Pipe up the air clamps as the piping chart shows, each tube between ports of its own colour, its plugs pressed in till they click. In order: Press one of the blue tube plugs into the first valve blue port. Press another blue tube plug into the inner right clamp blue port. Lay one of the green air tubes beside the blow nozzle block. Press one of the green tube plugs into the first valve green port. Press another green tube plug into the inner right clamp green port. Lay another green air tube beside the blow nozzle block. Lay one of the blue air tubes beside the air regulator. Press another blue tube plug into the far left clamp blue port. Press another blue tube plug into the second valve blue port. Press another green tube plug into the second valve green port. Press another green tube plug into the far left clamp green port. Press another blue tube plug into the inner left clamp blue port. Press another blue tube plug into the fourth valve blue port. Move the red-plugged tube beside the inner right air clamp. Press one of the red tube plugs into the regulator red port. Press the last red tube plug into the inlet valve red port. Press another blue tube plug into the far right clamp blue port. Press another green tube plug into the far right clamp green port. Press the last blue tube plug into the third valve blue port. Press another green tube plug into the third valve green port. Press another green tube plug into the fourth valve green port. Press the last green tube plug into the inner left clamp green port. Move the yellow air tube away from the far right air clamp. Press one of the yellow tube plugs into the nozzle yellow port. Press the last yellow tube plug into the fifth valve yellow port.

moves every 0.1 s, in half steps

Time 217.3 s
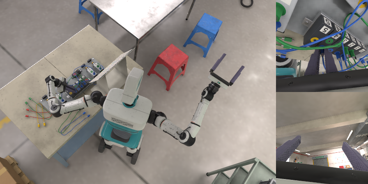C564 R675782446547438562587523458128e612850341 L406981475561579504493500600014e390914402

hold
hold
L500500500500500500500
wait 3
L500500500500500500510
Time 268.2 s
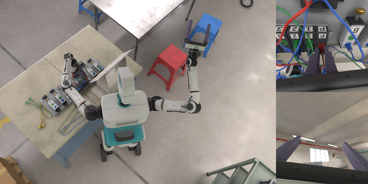C564 R629783517510438577597524506128e626849394 L427979507548583473550499587014e403912452

L504494498500500500500
L509496493
L507502493
L504508498
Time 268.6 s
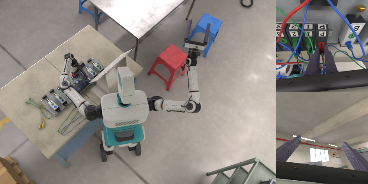C564 R629782517510438578597524506128e626849394 L428978506548584473550499587014e401912450

L500512500
L500514502500500502500
L498520502
L498524502500500504500
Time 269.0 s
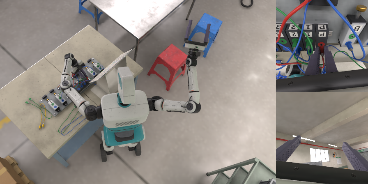C564 R629782517510438577597524506128e626849394 L428979506548583473550500587014e402912451

L498526500
L498526500502498504500
hold
hold
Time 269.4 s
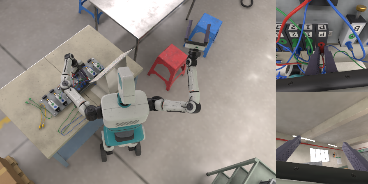C564 R629782517510438577597524506128e626849394 L428979506548584473550499587014e402912450

L500510500500500502500
L500498500498500500500
L494494501
L490496499
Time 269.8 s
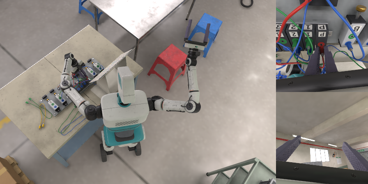C564 R629783518510438578597523506128e626849394 L428978506548583472550500587014e402912451

L494502499
L498508498e500496502
L498512500500500502500
L496514499
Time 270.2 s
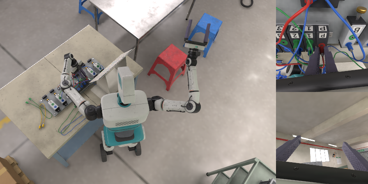C564 R629783518510438578597524506128e626849394 L428979506548583473550500587014e402911451

L496518499502498504500
L494522499
hold
hold
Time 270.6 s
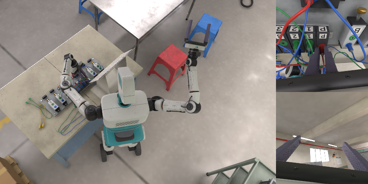C564 R629782517510438577597524506128e626849394 L428980506548584474549499587014e402912450

hold
hold
L494526501501500506500
L494532501
L494538501
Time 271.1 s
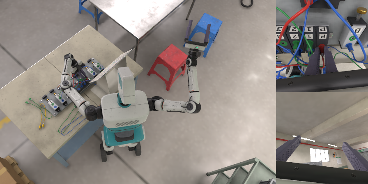C564 R630782517510437577597524506128e626849394 L428980506548584473550499587014e402912451

L492544501503500506500
L492548501503500508500
L492548501
L492548501503498508500
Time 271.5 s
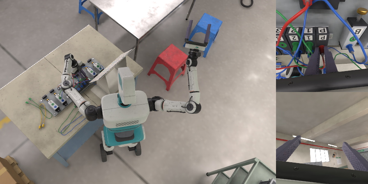C564 R630782516510437577597524506128e626849394 L428981507547584473550499586014e403913451

hold
hold
L492546499501498508500
L494530499499498506500
L496514499498498502500
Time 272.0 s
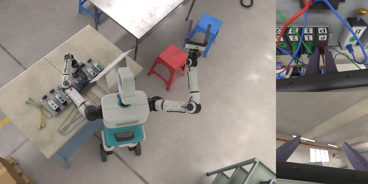C564 R630783517510437577597524506128e626850394 L428981507547584473550499587014e403913451

L498504496498498500500
L498496496498498498500
hold
hold
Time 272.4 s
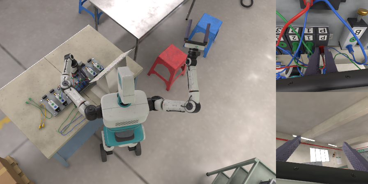C564 R629782518510438578597524506128e626849394 L428981507548584473549499587014e402913451

hold
L500500498500500500500
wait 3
L500500500500500500500
hold
hold
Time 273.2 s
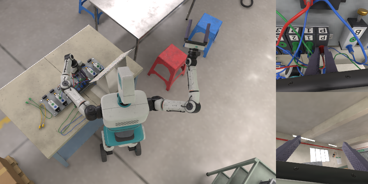C564 R629782518510438578597524506128e626849394 L428981507547584473549500587014e402913451

hold
L500500500500500500510
L500500500500500500508
hold
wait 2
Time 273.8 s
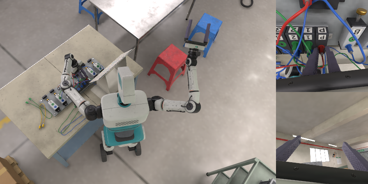C564 R629782518510438578597524506128e626849394 L428981507547584474549499587022e402912451

hold
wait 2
L496496499500500498500
L484468502498500498500
L473440509496494500500
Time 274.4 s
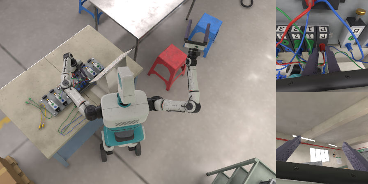C564 R629782518510438578597524506128e626849394 L425976507548583473549500587022e403912451

L471424512489474507500
L473424507482452514500
L479432493476436517500
L487440475472430518500e447464446
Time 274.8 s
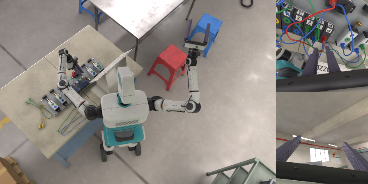C564 R629783518510438578597523506128e626849394 L420961507548585479512517598022e399904448

L491442461469428514500e446468436
L494442448467428510500e449476428
L494446438466428506500e450482420
L495452428466428502500e453486413
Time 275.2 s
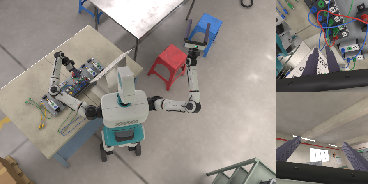C564 R629782518510438577597523506128e626849394 L419948495552585486459538583022e387898432

L496462418464430498500e458492404
L497472408463434494500e465496394
L494478402463438490500
L494486398462440487500
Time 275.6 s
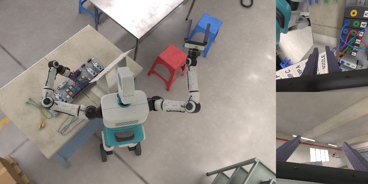C564 R629783518510438578597524506128e626850394 L418943475560579492429558541022e379897409

L493494394462442485500
L493502394460444485500
L494508398460446483500
L494516402459446481500
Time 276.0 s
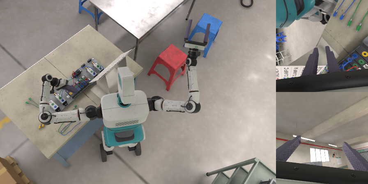C564 R629782518510438578597523506128e626850394 L417943452571570499430571491022e379901382

L495526408457446481500
L494534416457446481500
L495544426457446481500
L496552432457444481500
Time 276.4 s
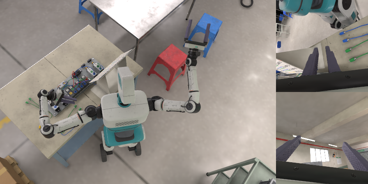C564 R629782517510438578597524506128e626850394 L416952435579560511455569443022e386901360

L495562442456444483500e538490433
L496568450456444483500e536492445
L497568456454442484500
L497566462450438484500
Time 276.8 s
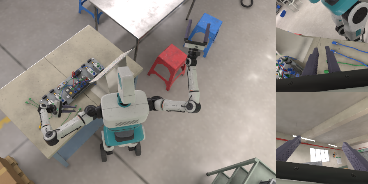C564 R629782517510438577597523506128e626849394 L415966424579556526497546411022e394899347

L501558472450436484500
L502548482450436486500
L503542492450438486500
L506540501456444487500
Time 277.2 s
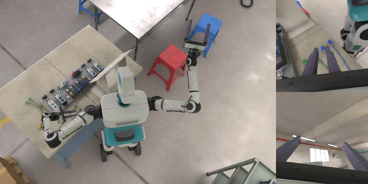C564 R629782517510438577597524506128e626849394 L416977421569560540545508411022e399892342

L507540505473466491500
L507536505490488497500
L504522503498498500500
hold
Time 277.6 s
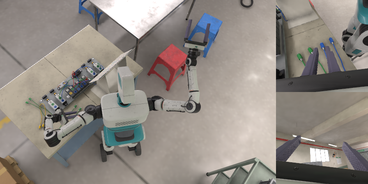C564 R629782518510438578597523506128e626849394 L417983422567561542554500416022e398891343

L500500500
hold
L504506503500500500511
L520522514e493512505
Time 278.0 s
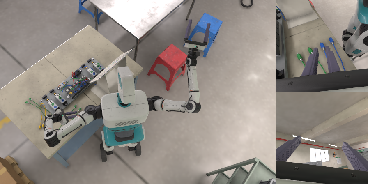C564 R629782517510438578597524506128e626849394 L418984422566561543554500416022e398892343

L535536522
L539540525
L539538523
L533534520
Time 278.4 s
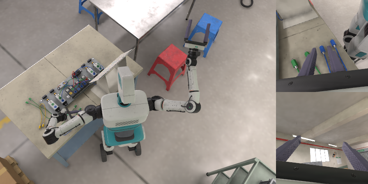C564 R629782518510438578597524506128e626849394 L426993427567561542554500416033e393896348

L526528517
L515524510
L506520503
L502514500
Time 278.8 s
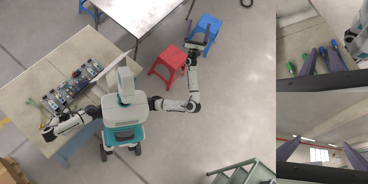C564 R629782518510438578597524506128e626849394 L429997429567561542554500416033e390899352

L500506500
L500506500
hold
hold
L500506500500500502467
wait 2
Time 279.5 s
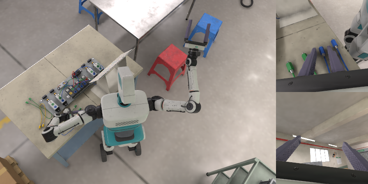C564 R629783517510438578597524506128e626849394 L429997429567561542554500416032e390899352

hold
hold
hold
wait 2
L498500502
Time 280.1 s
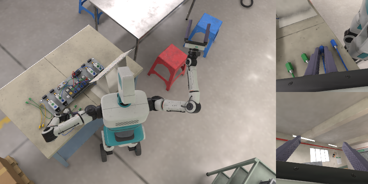C564 R629782517510438577597524506128e626849394 L429997429567561542553500415014e390899352

L498476502502502504500
L496448502509510509500
L488434503527526521500
L478430505542542533500
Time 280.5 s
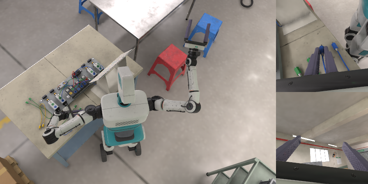C564 R629782517510438577597524506128e626849394 L428988430565563542545513411014e394895347

L463424511545546537500e537502457
L451416514543544535500e532504464
L444414517540542533500e520508479
L440418517540540533500e512516486
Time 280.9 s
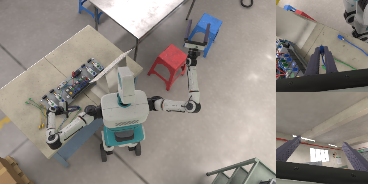C564 R629782517510438578597524506128e626849394 L418970432561567542505549413014e401895340

L434426518541542535500
L430438517543546537500
L427458515545548539500
L425476513547550541500
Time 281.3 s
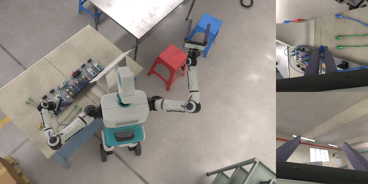C564 R629782518510438578597524506128e626849394 L403957436556570544462569439014e400900340

L425492511546552543500
L424502507544552545500
L422510504544554547500
L424516501542554547500e483530524
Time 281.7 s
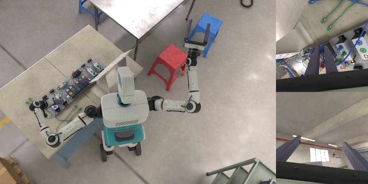C564 R629782518510438578597523506128e626849394 L386957437551572547424563486014e396906345

L425522497538556548500
L431528494536556548500
L443532495536558550500
L457536497534560550500
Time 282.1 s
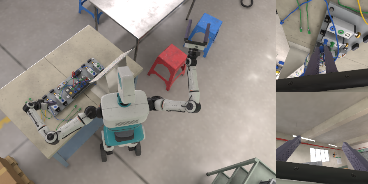C564 R629782518510438578597523506128e626849394 L371962436545576548412530536014e393910350

L476546499528554545500
L490552499521544536500
L498550500510524519500
L500542500503508506500
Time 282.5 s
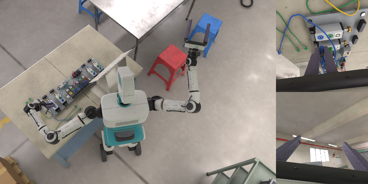C564 R629782517510438578597524506128e626849394 L368973436540579546424501565014e392913351

L500524500
hold
hold
L500500500500498502500
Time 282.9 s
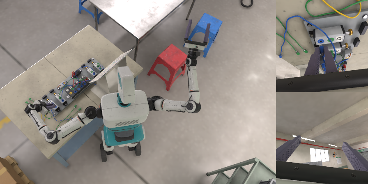C564 R629782517510438578597524506128e626849394 L368976436540579546425500566014e392913351

L500510502507500507500
L502520502511500511500e519518477
L502520500507500509500e514516484
L500516500e505510495
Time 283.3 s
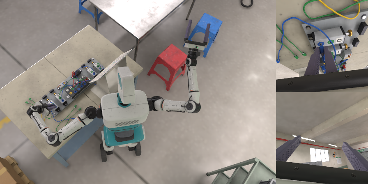C564 R629783517510438578597524506128e626850394 L368979436535579550425492565014e395915348

L500514500
L498518498
hold
L498514500496498502500
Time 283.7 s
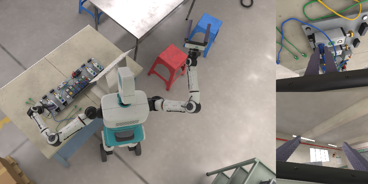C564 R629783517510438577597524506128e626849394 L368980436536578551425492566014e395916348

hold
hold
L496520499
L496526499496500502500
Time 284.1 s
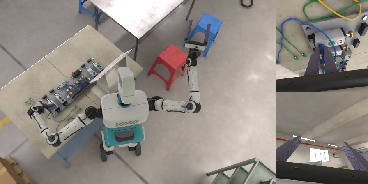C564 R630783517510438577597524506128e626849394 L368981436535579550425492565014e395916348

L496532499
L496538499495498505500
L496542497493498505500
L496544497
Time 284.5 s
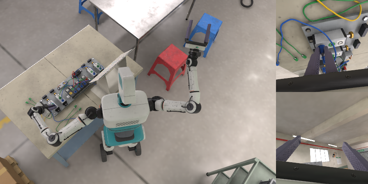C564 R630783517510438577597524506128e626849394 L368982436535579550425491565014e395916349

L496546497
L496546497491500505500
hold
L496542497
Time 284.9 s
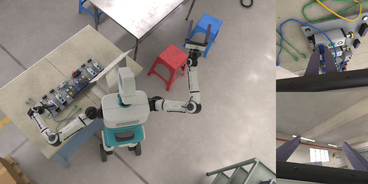C564 R630783517510438577597524506128e626850394 L368982436535579551425491566014e395916349

L496528497494498503500
L498514498496498500500
L500504500498498498500
L500498502
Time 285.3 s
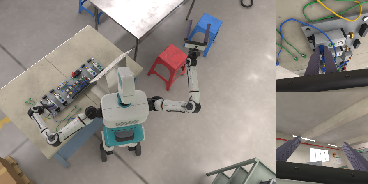C564 R629783517510438578597524506128e626850394 L368982436535579550425492565014e395916348

L500496502500500500500
hold
hold
L500500500500500500500
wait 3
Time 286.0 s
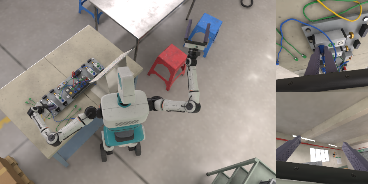C564 R629782518510438578597523506128e626849394 L368982436535579550425492565014e395916348

L500500500500500500510
L500500500500500500508
hold
hold
hold
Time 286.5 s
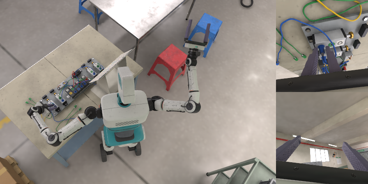C564 R629782518510438578597524506128e626849394 L368982436535579550425492565022e395916348

hold
L497490492
L487464479502500500500
L476438467
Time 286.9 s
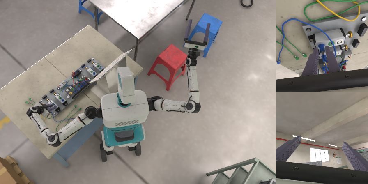C564 R629782518510438578597524506128e626849394 L367978434535579551425492565022e396915347

L466418454
L461408446496496497500
L463404446490484487500
L472414451483468474500e493478505
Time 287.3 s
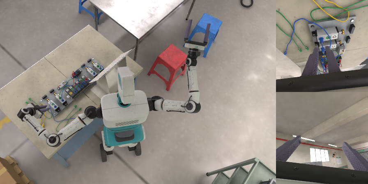C564 R629782517510438578597524506128e626849394 L359959423536579550421497561022e396911346

L489438463471450463500
L514466480464440456500
L536494498462436454500
L553512508462436454500
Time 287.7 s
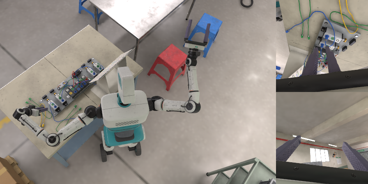C564 R629782518510438578597524506128e626850394 L361950418539579547408533520022e396905344

L568518514462438454500
L579516519464440454500
L585514520464442456500
L587516520464444456500
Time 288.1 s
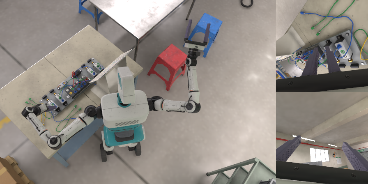C564 R629782517510438578597524506128e626849394 L378954422545578544427560467022e401901339

L585520520464446456500
L577524519464446454500
L566532516462444452500e504482498
L558540513460442453500e499482504
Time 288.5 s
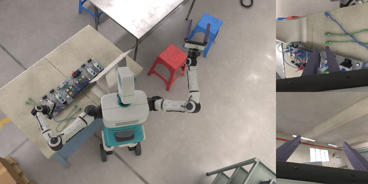C564 R629783518510438578597524506128e626850394 L395959426552574543472563427022e403895338

L548546512458442453500e491478511
L539550509454442453500e484478518
L531548508452442455500e479482525
L523546505451442460500e481484523
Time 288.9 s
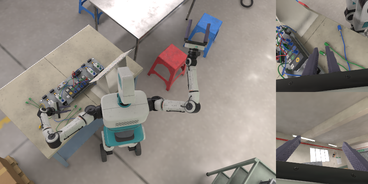C564 R629782518510438578597523506128e626850394 L404970428559569543527534410022e400891342

L517544506451446464500e479484525
L513544506460456471500
L509544505478476485500
L504536503
